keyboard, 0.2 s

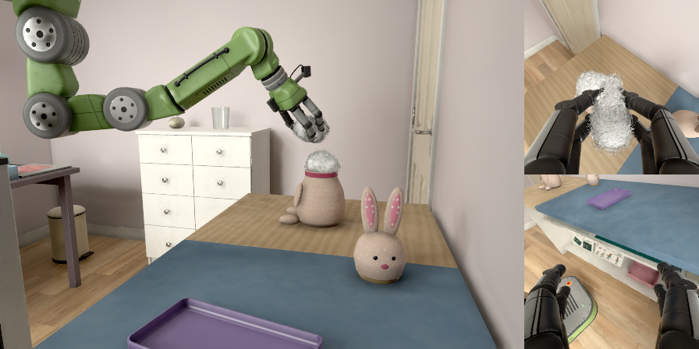R -554 253 290, 77 58 28, 31 5 -95, 126, tips 18 -74 147, 18 74 147, -18 74 147, -18 -74 147. L 124 74 949, 58 77 28, 43 0 -90, 10, tips 18 13 147, 18 -13 147, -18 -12 147, -18 13 147. Base. Camera 334, 0 19 98, 100 1 0

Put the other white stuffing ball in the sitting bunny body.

L> d12 f3 w24 x10 ring 0 1 1
